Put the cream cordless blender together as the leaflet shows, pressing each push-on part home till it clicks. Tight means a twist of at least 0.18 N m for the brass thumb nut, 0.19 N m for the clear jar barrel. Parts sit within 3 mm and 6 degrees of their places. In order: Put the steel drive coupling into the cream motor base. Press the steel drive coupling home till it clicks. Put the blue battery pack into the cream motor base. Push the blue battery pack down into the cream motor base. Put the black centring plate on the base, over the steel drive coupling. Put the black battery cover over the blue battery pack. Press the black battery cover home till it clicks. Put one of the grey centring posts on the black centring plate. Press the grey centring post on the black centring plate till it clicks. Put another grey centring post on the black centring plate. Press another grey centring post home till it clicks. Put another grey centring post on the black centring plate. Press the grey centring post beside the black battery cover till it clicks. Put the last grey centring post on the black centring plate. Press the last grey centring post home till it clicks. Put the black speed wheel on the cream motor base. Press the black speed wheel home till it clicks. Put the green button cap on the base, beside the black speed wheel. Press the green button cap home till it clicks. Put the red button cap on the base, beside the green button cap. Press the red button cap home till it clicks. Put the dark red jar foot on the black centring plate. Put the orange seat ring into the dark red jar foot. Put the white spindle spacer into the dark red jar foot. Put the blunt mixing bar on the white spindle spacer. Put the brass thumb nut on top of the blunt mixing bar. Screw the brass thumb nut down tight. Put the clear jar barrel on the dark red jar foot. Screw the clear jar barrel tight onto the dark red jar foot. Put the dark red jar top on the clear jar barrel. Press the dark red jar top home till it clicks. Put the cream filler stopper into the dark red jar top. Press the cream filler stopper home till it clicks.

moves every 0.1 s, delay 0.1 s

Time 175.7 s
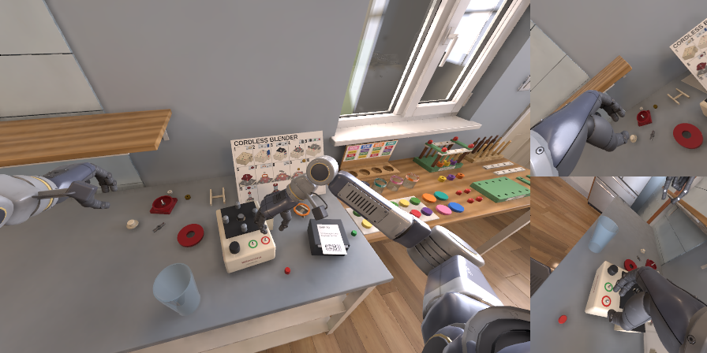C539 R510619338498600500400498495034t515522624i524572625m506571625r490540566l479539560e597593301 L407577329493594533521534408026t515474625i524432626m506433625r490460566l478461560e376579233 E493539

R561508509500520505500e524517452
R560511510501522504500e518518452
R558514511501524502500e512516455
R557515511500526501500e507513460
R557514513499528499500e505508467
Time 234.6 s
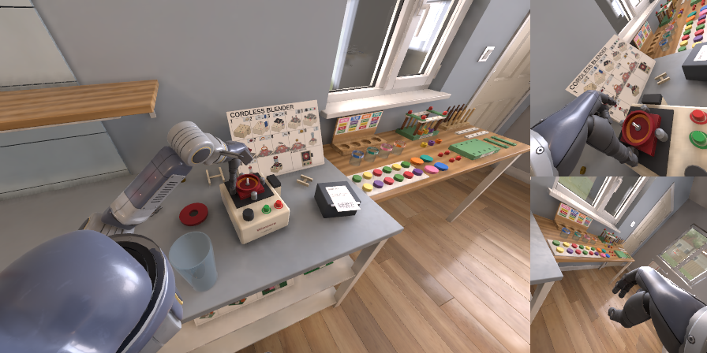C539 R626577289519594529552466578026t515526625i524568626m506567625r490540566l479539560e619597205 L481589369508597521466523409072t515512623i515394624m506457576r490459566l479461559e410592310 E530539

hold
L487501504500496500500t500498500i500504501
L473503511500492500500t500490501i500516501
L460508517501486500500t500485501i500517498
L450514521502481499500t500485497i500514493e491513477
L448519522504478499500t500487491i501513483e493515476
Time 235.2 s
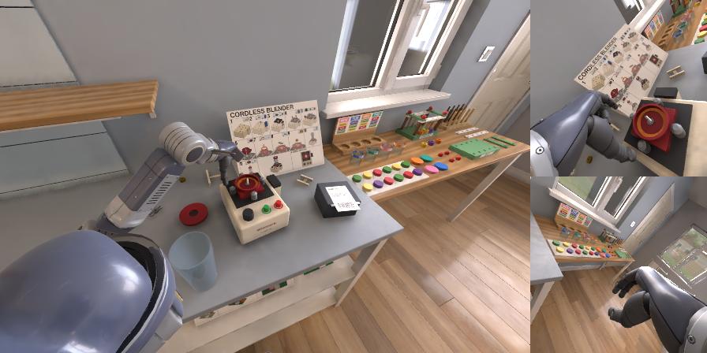C539 R626577289519594529552466578026t515526625i524568626m506567625r490540566l479539560e619597205 L470591374505597522478523405055t515503624i515409624m506456575r490459566l479461559e408594305 E530539

L449522522505475500500t501487483i501511486e499517480
L451525523504473501500t501491486i501510491e504516487
L453527525503473501500t501489491i500503498e507513494
L453528525500473500500t500496497i501504500e508509502
L452527526498473499500t500497499i500503500e508503510
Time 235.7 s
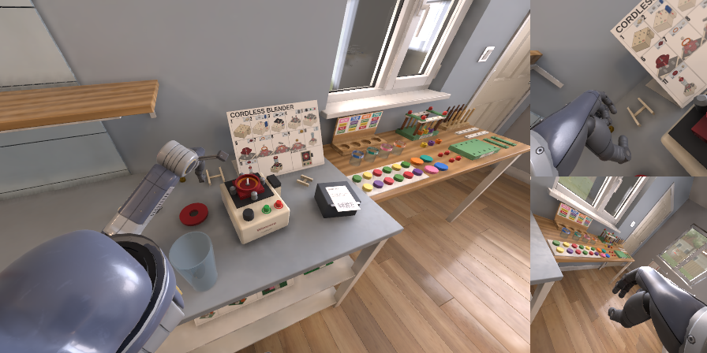C539 R626577289519594529552466578026t515526625i524568626m506567625r490540566l479539560e619597205 L442604387493596528524529407027t516483608i516426608m506456575r490459566l479461559e408603296 E530539

L451524526496475498500t500500499i500502499e507496516
L449520526494476497500t500497499i500503498m500500498r500500499l500500499e505489520
L447516526492477495500t500499500i500501500m501500500r500500501l501500500e505483524
L446514525492479493500t500498500i500503500m500500499r499500500e505479527
L447511523493481493500t500496499i500505499m500500497r500500497l500499498e506476527
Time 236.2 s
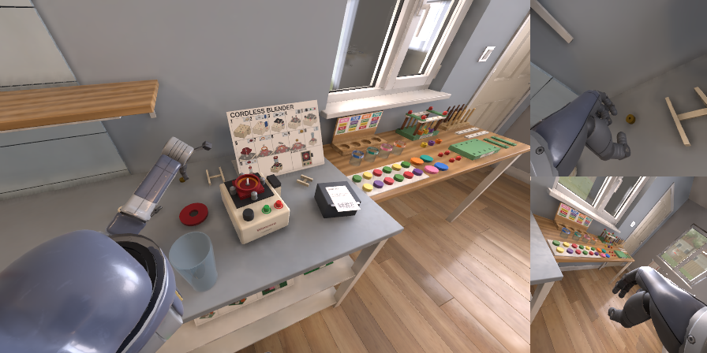C539 R626577289519594529552466578026t515526625i524568626m506567625r490540566l479539560e619597205 L413617401488598513565517426021t516479606i517429607m506456573r490460565l479461559e411599305 E530539

L448509522494483493500t500499500i500499500m500500501r500500501l500500501e508473528
L454508520496486494500r500500501l500500501
L462508516498489496500m500500502
L475509511499492498500
L488511506500495499500
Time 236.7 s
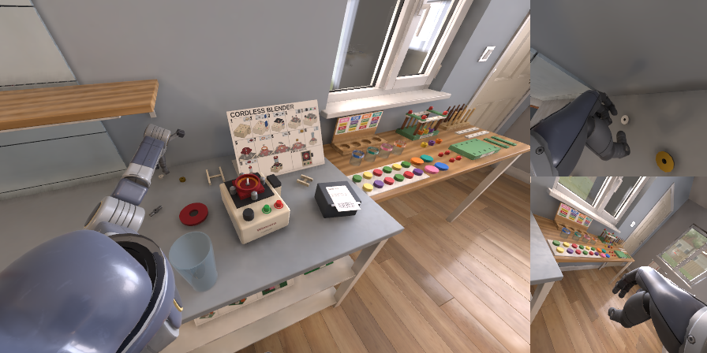C539 R626577289519594529552466578026t515526625i524568626m506567625r490540566l479539560e619597205 L386624411499600500585501448020t516478606i517429607m506457574r490460566l479461560e415586319 E530539

L496508502
L499502500501499500500
hold
hold
hold
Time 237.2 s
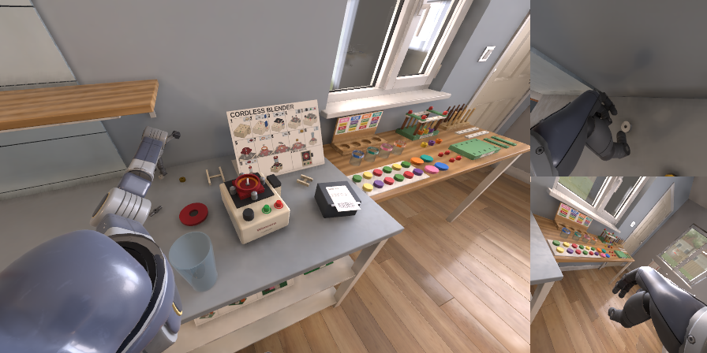C539 R626577289519594529552466578026t515526625i524568626m506567625r490540566l479539560e619597205 L382627413500600500588500453020t516478606i517429607m506456574r490460566l479461560e418584322 E530539

hold
L501498499
hold
L501498499
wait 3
L500505498
L500511497
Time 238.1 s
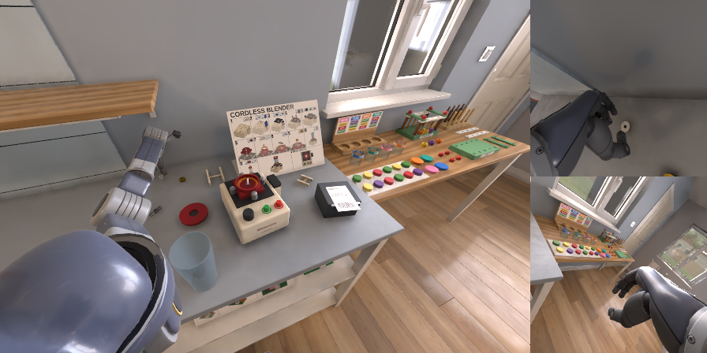C539 R626577289519594529552466578026t515526625i524568626m506567625r490540566l479539560e619597205 L383627413500600500588500452020t516478606i517429607m506456574r490460566l479461560e418584322 E530539

L499515497
L500515498
L500512499
L500507499
L501503499
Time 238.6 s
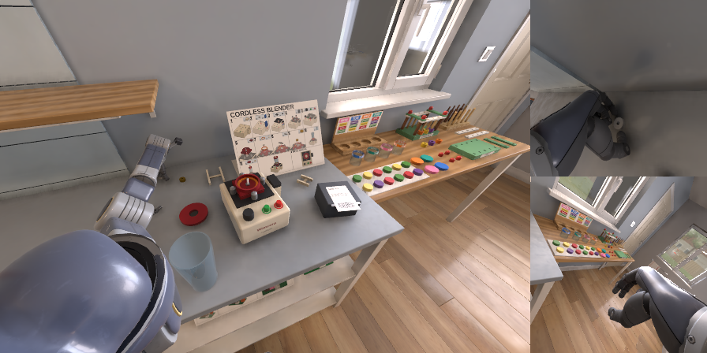C539 R626577289519594529552466578026t515526625i524568626m506567625r490540566l479539560e619597205 L382635412500600500588500453020t516478606i517429607m506456574r490460566l479461560e418587321 E530539

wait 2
Li500500501
Lt501496500i500503501
L500501499t501495500i500504501
Li501504500
Li500504500
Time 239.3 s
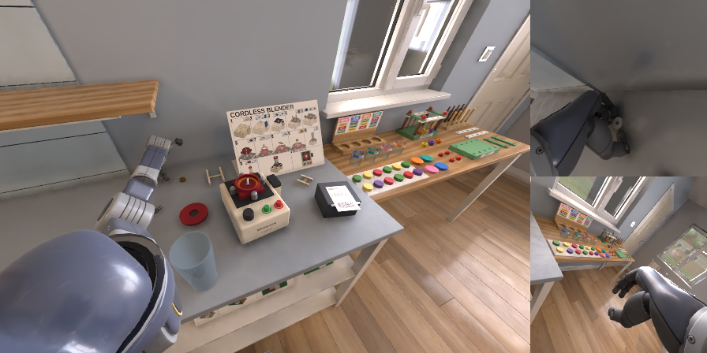C539 R626577289519594529552466578026t515526625i524568626m506567625r490540566l479539560e619597205 L382635413500600500588500453016t517475606i517431607m506456574r490460566l479461560e419587321 E530539

Li500504500
Lt500498500i500504501
Lt500498500i500504501
Lt500497500i500504501
Lt500497500i500504500
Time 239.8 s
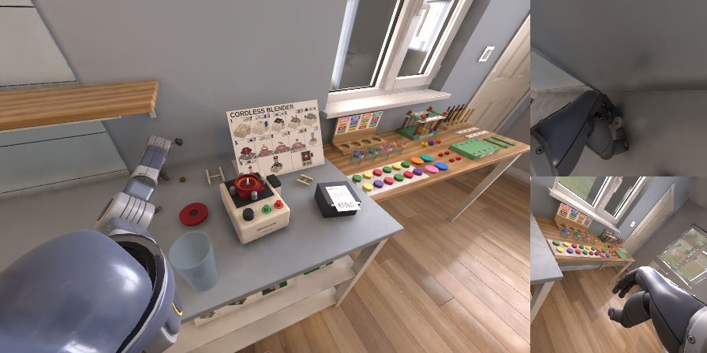C539 R626577289519594529552466578026t515526625i524568626m506567625r490540566l479539560e619597205 L382635413500600500588500452010t517472606i518436607m506457574r490460566l479461560e419587321 E530539

Lt500501500i500501500
L501502498t500499499i500502499m500500499r500500499l500500499
Lt501496498i501504498m500500497r500500497l500500497
Lt501494498i501505498l501500497
Lt501496498m500500497r500500497
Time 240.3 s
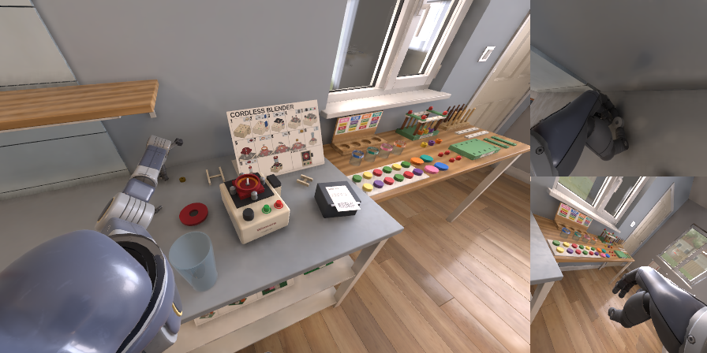C539 R626577289519594529552466578026t515526625i524568626m506567625r490540566l479539560e619597205 L383635412500600500588500452008t517470606i518438607m506457573r490460565l478461559e419587321 E530539

Lt500495498i501506498m500500497r500500497l501499497
Lm500500497
Lm500500497r500500497
L500499499m500500497r500499497l500500498
L502490497500501500500
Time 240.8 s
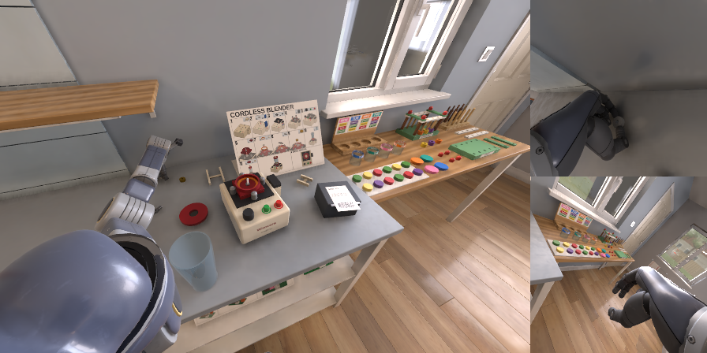C539 R626577289519594529552466578026t515526625i524568626m506567625r490540566l479539560e619597205 L382635412500600500588500452007t518469606i518437607m506456568r490460560l479460554e419587321 E530539

L507480494500503500500m500500497r500499497l500500498
L519479485500507500500e485508483
L531483476500511500500
L537488471500514500500i501507497m500499498r499499499l500499499
L538491471499516499500
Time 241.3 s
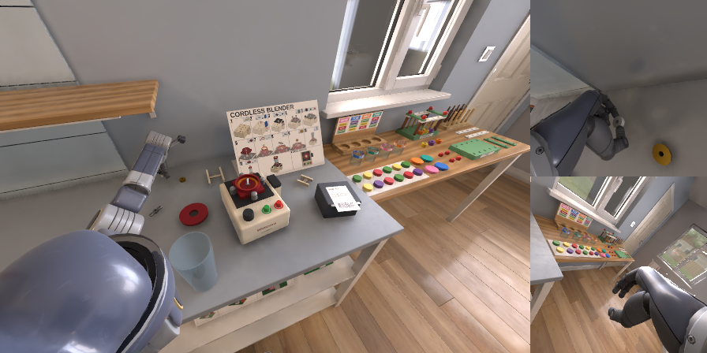C539 R626577289519594529552466578026t515526625i524568626m506567625r490540566l479539560e619597205 L391628407499600500583501444007t518469606i518437607m506456564r490459557l479460552e413592313 E530539

L538493472499517499500e493518476
L537494473500517500500e494515478
L536494473499518500500e496513480
L536493473499518499500e498512482
L537493472499517499500e499511484
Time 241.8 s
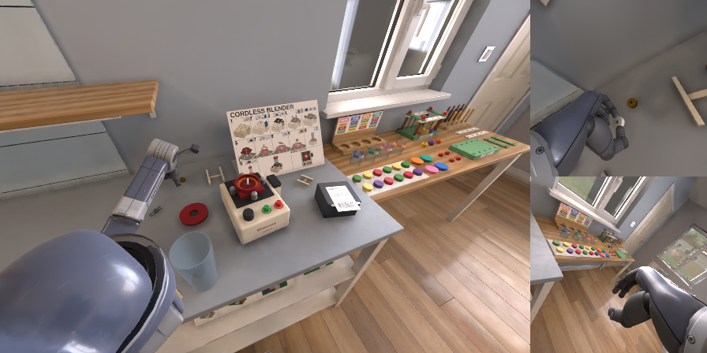C539 R626577289519594529552466578026t515526625i524568626m506567625r490540566l479539560e619597205 L412624392499600500561501420007t518469606i518437608m506455563r490458556l478459551e409602300 E530539

L538493472499516500500e500510486
L535494475500514500500e501508489
L528495479500511499500
L521497484499507499500
L514497489499504500500
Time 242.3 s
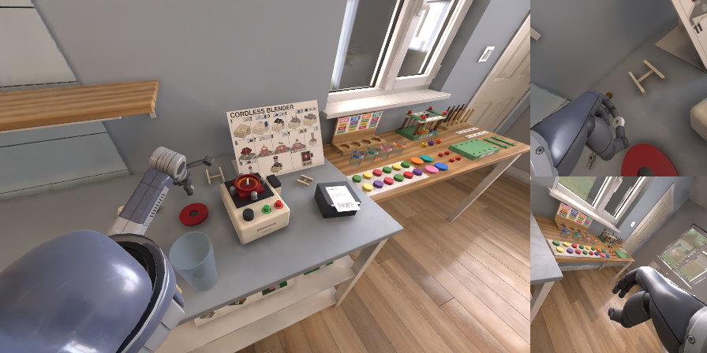C539 R626577289519594529552466578026t515526625i524568626m506567625r490540566l479539560e619597205 L431621379499600501536501407007t518469606i518437608m506455563r490458556l478459551e410608292 E530539

L508498494
L502499497500501499500
L500500499
hold
hold
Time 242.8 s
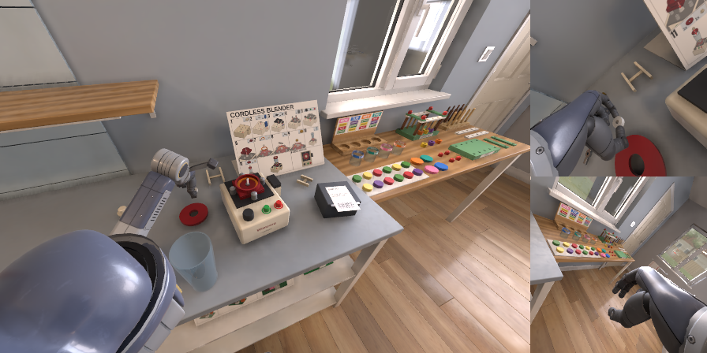C539 R626577289519594529552466578026t515526625i524568626m506567625r490540566l479539560e619597205 L435620376500600500533500405007t518469606i518437608m506455563r490458556l478459551e410609292 E530539

hold
L499499499
L498500499
hold
Lt499496499r500499499l500499499
hold
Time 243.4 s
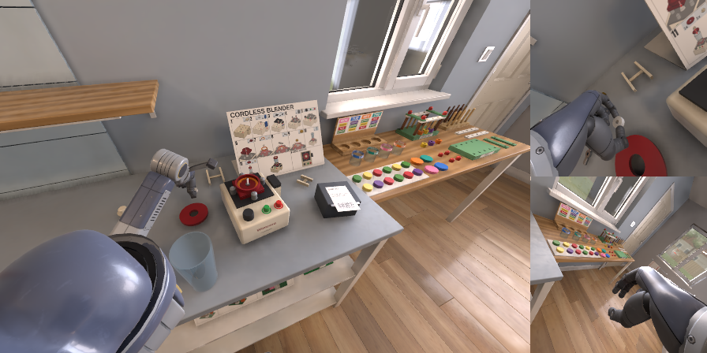C539 R626577289519594529552466578026t515526625i524568626m506567625r490540566l479539560e619597205 L435620376500600500533500406007t518469606i518437608m506455563r490458556l478459551e410609291 E530539

hold
R500498499 L500498499
R500493499e500494501 L500493499e499492501
R499486499e500486501 L500485500e499484501
R499479499e501480501 L500478499e499479502
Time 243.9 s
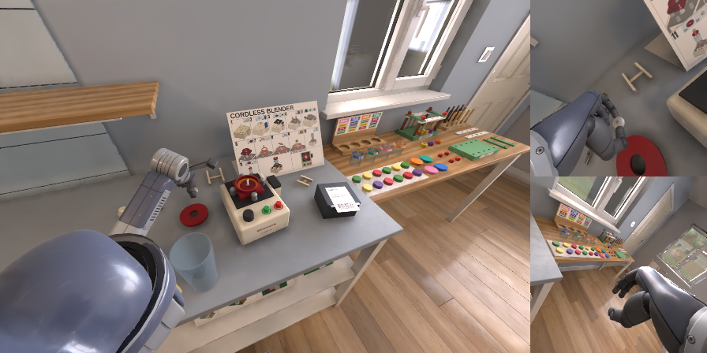C539 R626577289519594529552466578026t515526625i524568626m506567625r490540566l479539560e619598205 L435620376500600500533500405007t517469606i518438608m506455563r490457556l478458550e410609291 E530539

R500474499e503476502 L500474499e499477503
R500475499e502476502 L499475499e500478503
R500479499e500480500 L499479499e500480501
R500481499e499482500 L500482499e500481500
R500481498e500481500 L500480499e500480501
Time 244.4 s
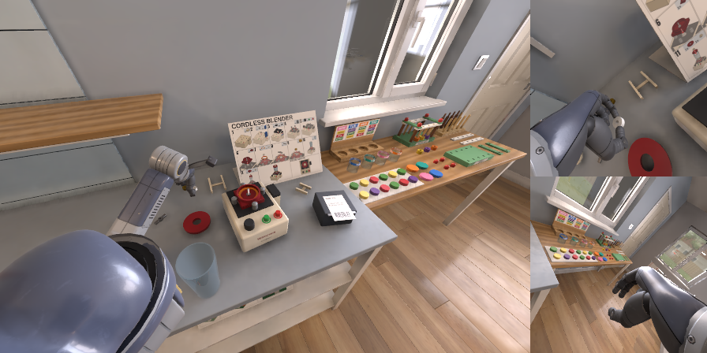C539 R626575290519594529552466578026t515526625i524568626m506567625r490540566l479539560e620596206 L435618376500600500533500405007t517469606i518438608m506455563r490457556l478458550e410609292 E530539

R499481498e500482500 L500481499e500481501
R499482499e499482500 L500482499e501482500
R500481499e499481500 L499481499e501481500
R500482499e498483499 L499482499e501481499
R500488499e497488498 L500488499e501485498
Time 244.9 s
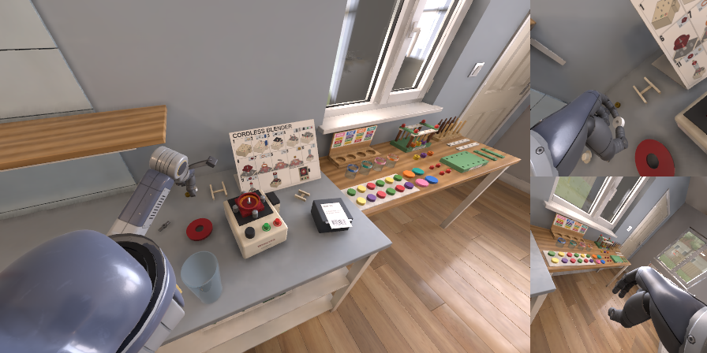C539 R626576289519594529552466578026t515526625i524568626m506567625r490540566l479539560e620597206 L435619376500600500533500406007t517469606i518438608m506455563r490457556l478458550e410609292 E530539

hold
hold
hold
hold
hold
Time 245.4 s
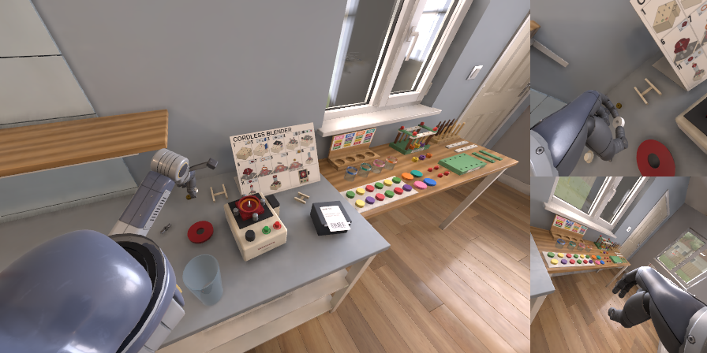C539 R626577289519594529552466578026t515526625i524568626m506567625r490540566l479539560e619597205 L435620376500600500533500406007t517469606i518438608m506455563r490457556l478458550e410608291 E530539

B500500502
B500500510
B499500523
B498499537
B498499549
B498499559
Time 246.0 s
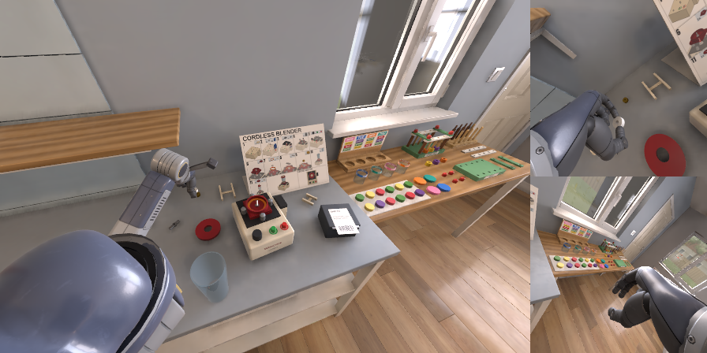C539 R626577289519594529552466578026t515526625i524568626m506567625r490540566l479539560e619597205 L435620376500600500533500406007t517469606i518438608m506455563r490457556l478458550e410608291 E530539

B498499566
B497498570
B497499570
B498499568
B498499562
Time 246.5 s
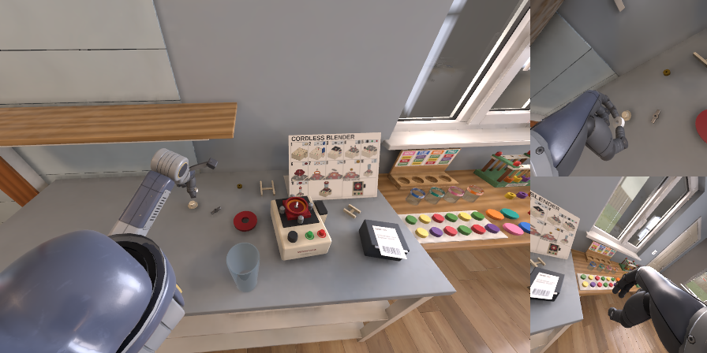C539 R626577289519594529552466578026t515526625i524568626m506567625r490540566l479539560e619597205 L435620376500600500533500406007t517469606i518438608m506455563r490457556l478458550e410608291 E530539

B498499554
B498499543
B499499530
B499500516
hold
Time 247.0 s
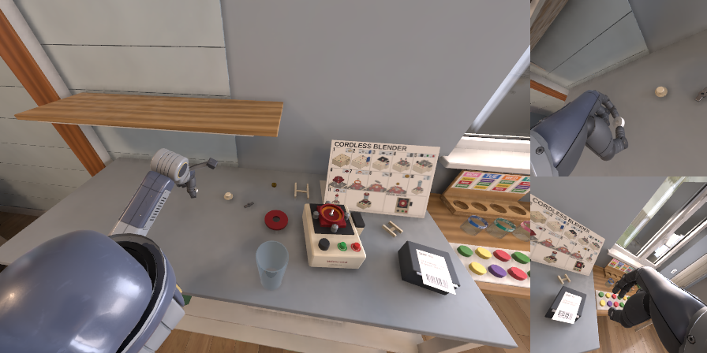C539 R626577289519594529552466578026t515526625i524568626m506567625r490540566l479539560e619597205 L435620376500600500533500405007t517469606i518438608m506455563r490457556l478458550e410608291 E530539

L500499499
hold
hold
L514499497500502500500
L531499495500505500500
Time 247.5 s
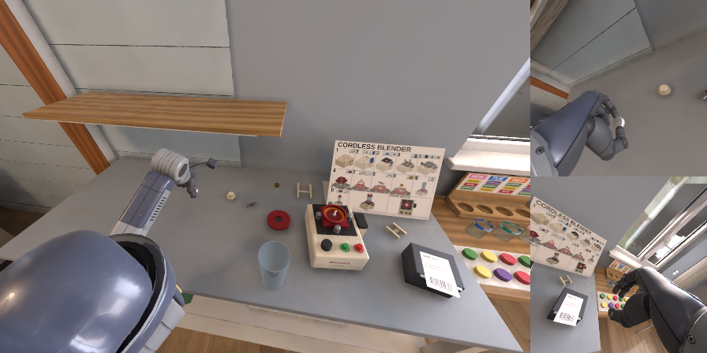C539 R626577289519594529552466578026t515526625i524568626m506567625r490540566l479539560e619597205 L435620376500600500533500405007t517469606i518438608m506455563r490457556l478458550e410608292 E530539

L546499493500509500500
L556499492500512500500e511499519
L561499492500514500500e512497522
L561499491500515500500e515496524
L560499491500516500500e518496525
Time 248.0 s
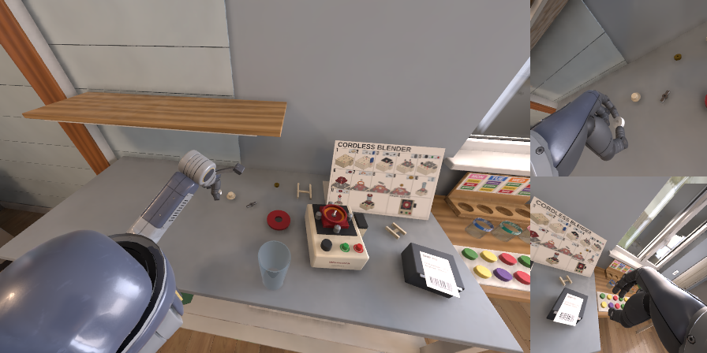C539 R626577289519594529552466578026t515526625i524568626m506567625r490540566l479539560e619597205 L461620373500600500515500401007t517469606i518438608m506455563r490457556l478458550e415608300 E530539

L560499491500517499500e520496526
L560499491500517499500e522494526
L560498492500517500500e524492527
L560498492500518500500e527492526
L560499492500518499500e529492524
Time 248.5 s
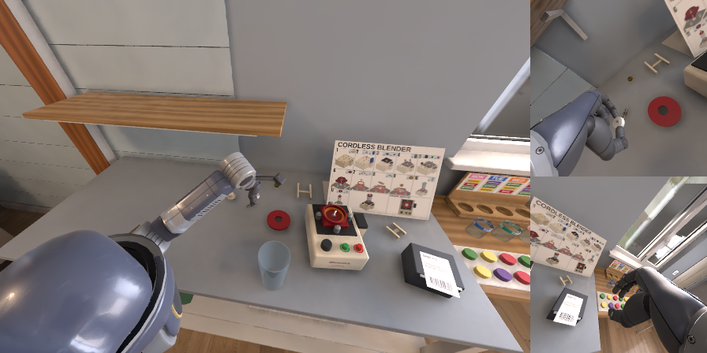C539 R626577289519594529552466578026t515526625i524568626m506567625r490540566l479539560e619597205 L495619369499600500483500402007t517469606i518438608m506455563r490457556l478458550e427605315 E530539

L560499492500518499500e531491522
L560499491500517499500e534490521
L559499491501516499500e537489519
L559498492501516499500e539488517
L560499492500515499500e541487514
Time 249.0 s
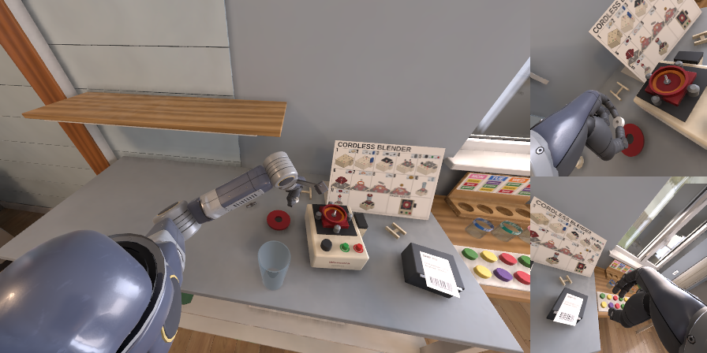C539 R626577289519594529552466578026t515526625i524568626m506567625r490540566l479539560e619597205 L529619365499600500451499413007t517469606i518438608m506455563r490457556l478458550e445599328 E530539

L558500492500513499500
L550502493501510499500
L539504495501507499500
L524507497500504499500
L511510499500502499500
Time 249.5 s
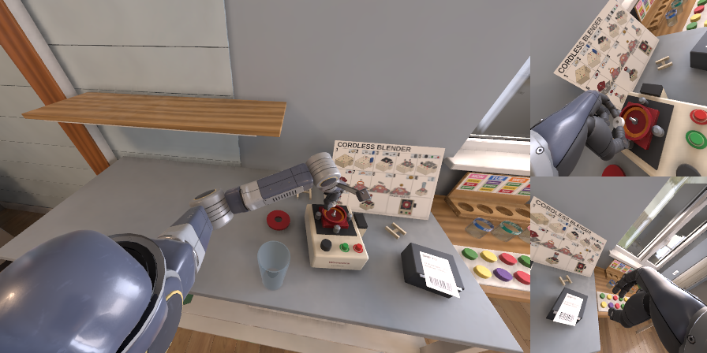C539 R626577289519594529552466578026t515526625i524568626m506567625r490540566l479539560e618597205 L559620362499600500432500426007t517469606i518438608m506455563r490457556l478458550e466594333 E530539

L503508500
hold
hold
L498499499
L498500499
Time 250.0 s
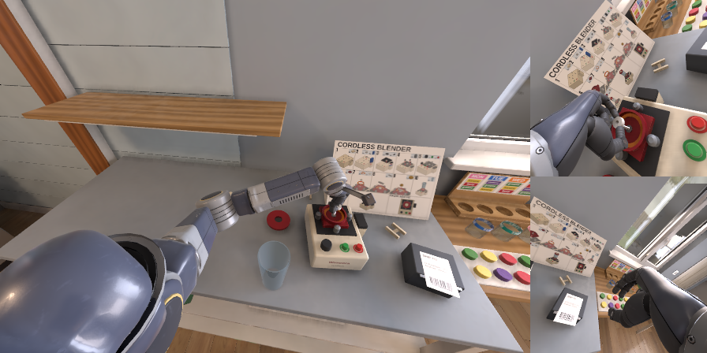C539 R626577289519594529552466578026t515526625i524568626m506567625r490540566l479539560e619597205 L562623362500600500431500427007t517469606i518438608m506455563r490457556l478458550e469595332 E530539

L497504500501500500500
L495508500
L496509500501500501500e497501500
L498509500
L499510499
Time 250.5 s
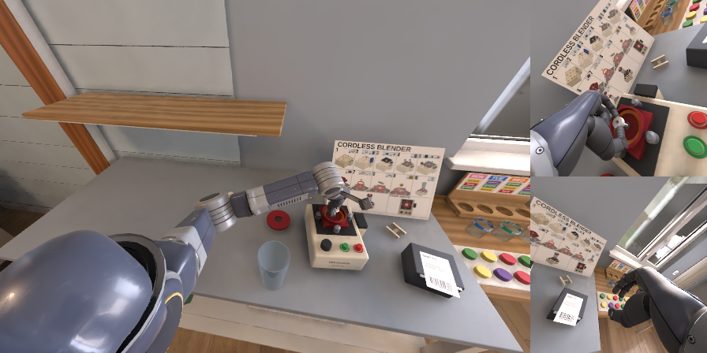C539 R626577289519594529552466578026t515526625i524568626m506567625r490540566l479539560e619597205 L561627362499600501431500428007t517469606i518438608m506455563r490457556l478458550e467596332 E530539

L498511499
L498509499
L499505499
L499502500
hold
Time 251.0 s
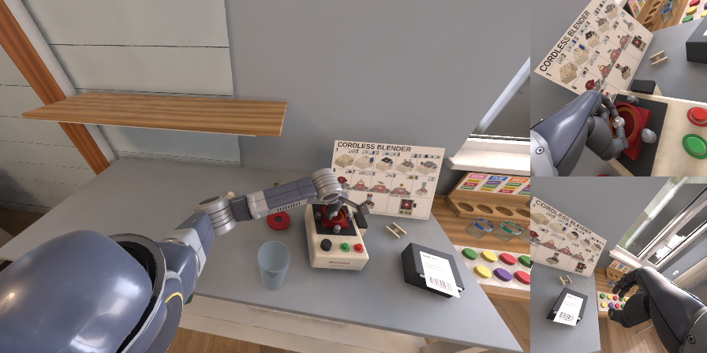C539 R626577289519594529552466578026t515526625i524568626m506567625r490540566l479539560e619597205 L561632362499600501431500427007t517469606i518438608m506455563r490457556l478458550e467598331 E530539

hold
L499500499t500497499i501505498
Lt500499499i500502499
L499499499t500501500i500499500
L499497499t500503500i500498500
L499494499t500504500i500497500
L499490499t499505500i499496500
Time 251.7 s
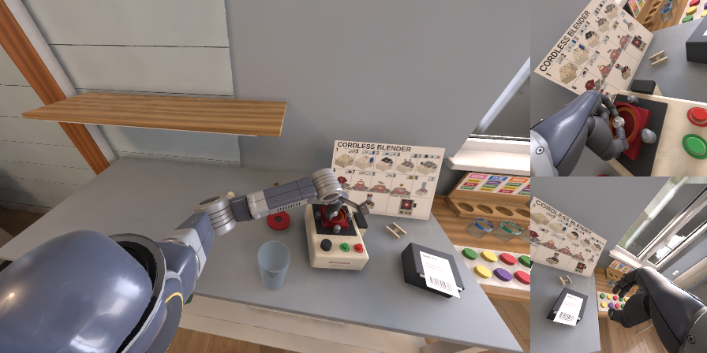C539 R626577289519594529552466578026t515526625i524568626m506567625r490540566l479539560e619597205 L561631362499600501431500427010t517471606i518436608m506455563r490457556l478458550e467598331 E530539

L499484500i499495500m500501505r500502504l501502504
L499480500t500503500m500502507r500501504l501503504
L499486499m500501509r500502507l500501504
Lm500500506l500501502
Lm500499504r500500504l500500502
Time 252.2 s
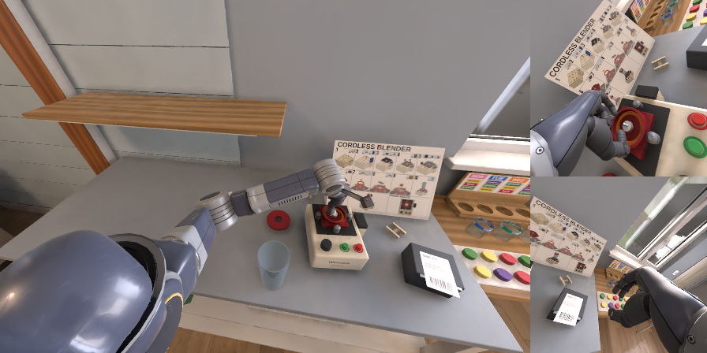C539 R626577289519594529552466578026t515526625i524568626m506567625r490540566l479539560e619597205 L561624362499600501431500428017t517476606i517430608m506457571r490459561l478460555e468595332 E530539

L498500500r500500502
Lm500500502r500500502l501500502
Lm500500501r500500502
Lr500500502l501500502
L498500500l500500502
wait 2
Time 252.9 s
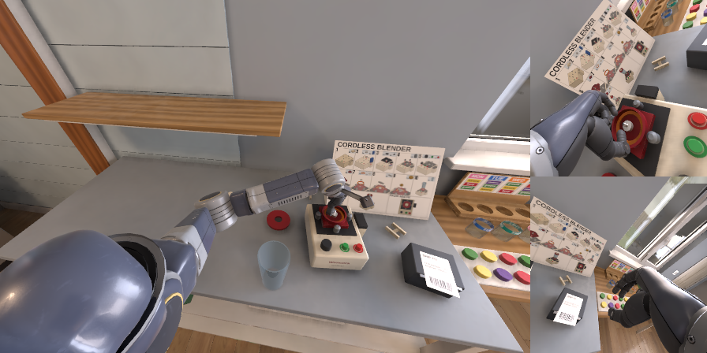C539 R626577289519594529552466578026t515526625i524568626m506567625r490540566l479539560e619597205 L561624362499600501431500428017t517476606i517430608m506457574r490459566l479461558e467595332 E530539

hold
L491493502500499500500
L482490507500497500500e488496503
L470498513500492499500e479502500
L459510518500488500500e472511494
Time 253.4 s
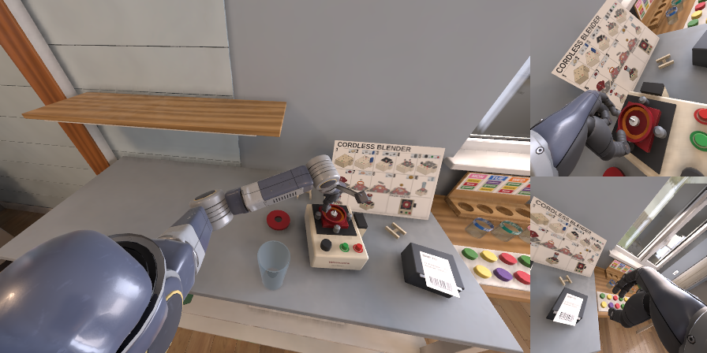C539 R626577289519594529552466578026t515526625i524568626m506567625r490540566l479539560e619597205 L555622364499600502434501425017t517476606i517430608m506457574r490459566l478461559e465594333 E530539

L454515520500485500500e471514491
L454516520500484500500e472514490
L456516519500483500500e476513489
L457516519500482500500e480512488
L458515519500482500500e482511488
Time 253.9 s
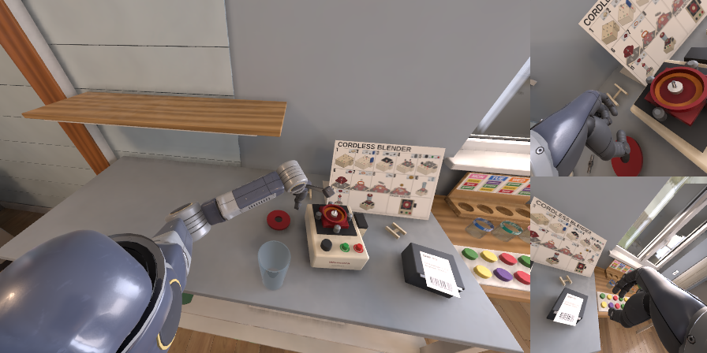C539 R626577289519594529552466578026t515526625i524568626m506567625r490540566l479539560e619597205 L531631375499600501460501409017t517476606i517430608m506457574r490459566l478461559e449602328 E530539

L459515518500482500500e484510489
L459515518500482500500e486509489
L459515518500482500500e488508489
L458516519500483500500e488507489
L456516520500483500500e489506490
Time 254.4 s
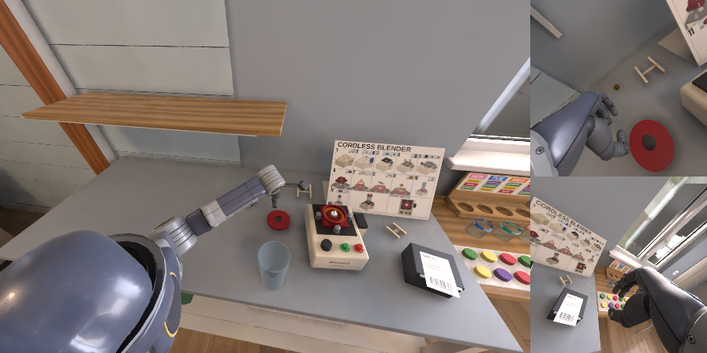C539 R626577289519594529552466578026t515526625i524568626m506567625r490540566l479539560e619597205 L508640385500600501493501400017t517476606i517430608m506457574r490459566l478461559e440607321 E530539

L455517519500483500500e490506490
L457517519500485500500e491505491
L463516516500488500500e493504493
L472515512500492500500e496503495
L483515507501495500500e498503496
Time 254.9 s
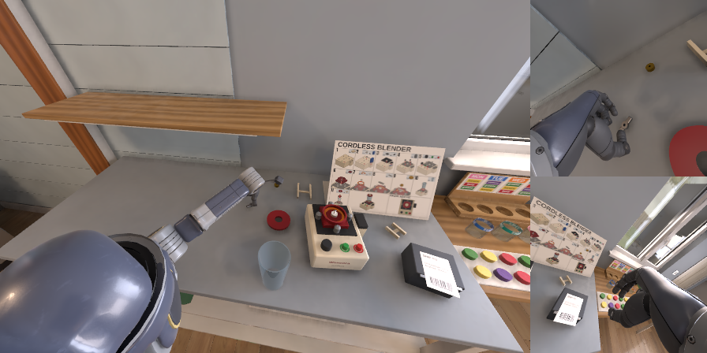C539 R626577289519594529552466578026t515526625i524568626m506567625r490540566l479539560e619597205 L486649395500600500521500402017t517476606i517430608m506457574r490459566l478461559e435610315 E530539

L492513503e500503497
L498507500
L500502499
hold
hold
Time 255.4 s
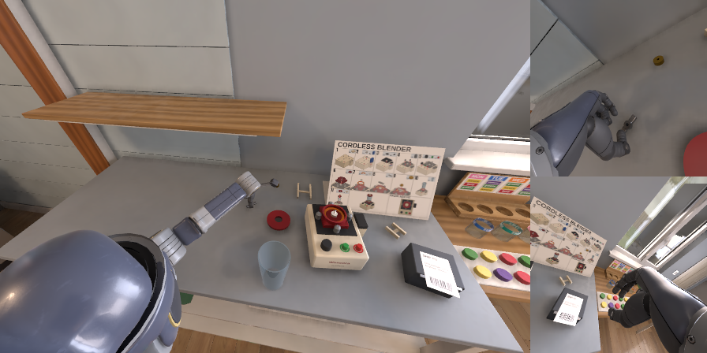C539 R626577289519594529552466578026t515526625i524568626m506567625r490540566l479539560e619597205 L482654397500600501524501403017t517476606i517430608m506457574r490459566l478461559e434612313 E530539

hold
hold
L500498499
hold
L500499499
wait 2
L501505500499503500500
L502511501499505500500
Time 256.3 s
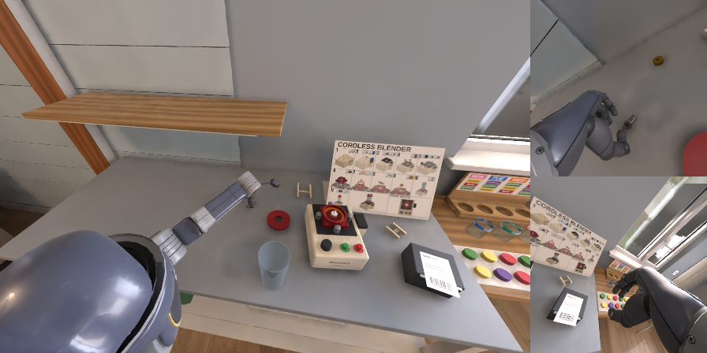C539 R626577289519594529552466578026t515526625i524568626m506567625r490540566l479539560e619597205 L483654397500600501523501403017t517476606i517430608m506457574r490459566l478461559e434612313 E530539

L501515501500504500500
L500516500500502500500
L499513499
L500509499
hold
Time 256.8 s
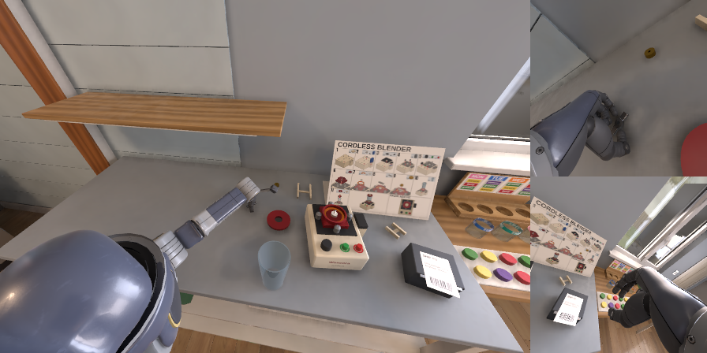C539 R626577289519594529552466578026t515526625i524568626m506567625r490540566l479539560e619597205 L483662397500600499518499402017t517476606i517430608m506457574r490459566l478461559e435613312 E530539

L500501499
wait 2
L500501499t500495500i500504500
L500502499
Li500504501
Li500504501
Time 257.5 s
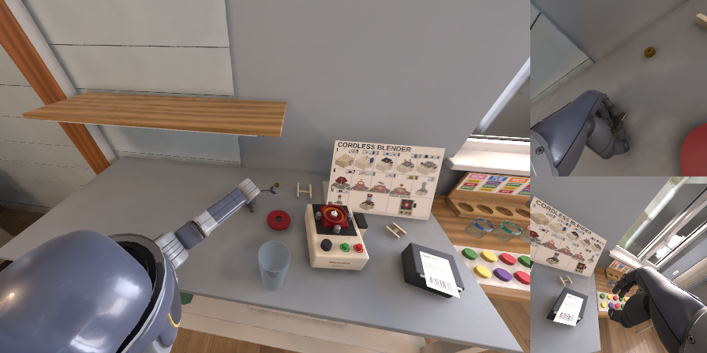C539 R626577289519594529552466578026t515526625i524568626m506567625r490540566l479539560e619597205 L483663398500600500518500402012t517472606i517434607m506457574r490459566l478461559e435614312 E530539

Lt501498500i501504501
Li501504500
Lt500497500i500504500
Li500504501
Lt500497500i500504501
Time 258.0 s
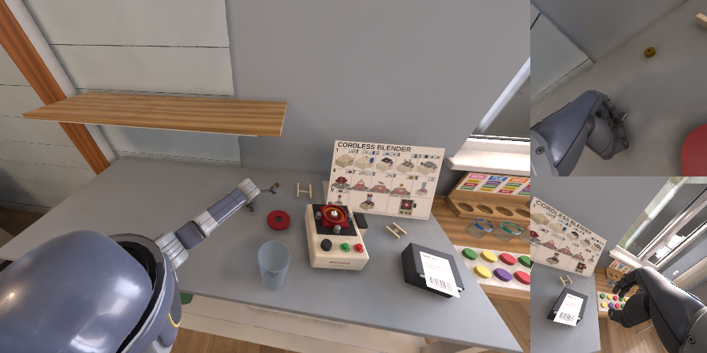C539 R626577289519594529552466578026t515526625i524568626m506567625r490540566l479539560e619597205 L483663398500600500518500402006t517469606i518439607m506457574r490459566l478461559e435614312 E530539

Lt500501500i500500501
Lt500499499i500502499m500500499r500500499
Lt501496498i501504498m500500497r500500497l501500497
Lt501494498i501505498
Lt501494498i501506498m500500497r500500497
Lm500500497r500500497l501499498
